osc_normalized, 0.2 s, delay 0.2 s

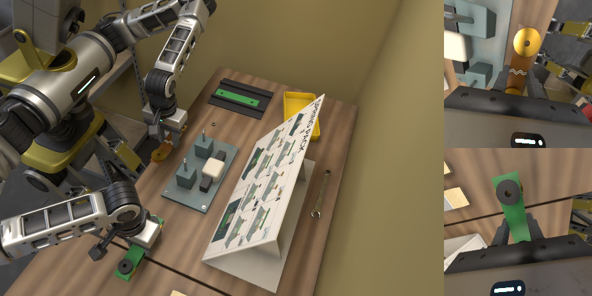R 409 -286 61, 0 0 -100, -100 4 0, 35. L 333 16 85, 0 0 -100, -100 3 0, 35. Base. Camera 686 -518 823, -21 59 -78, 93 36 2

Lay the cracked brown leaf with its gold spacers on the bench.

[0.000, 0.000, 0.000, 0.000, 0.000, 0.000, 0.54, -0.010, 0.002, -0.132, 0.000, 0.000, 0.000, 0.55, 0.000, 0.000, 0.000]
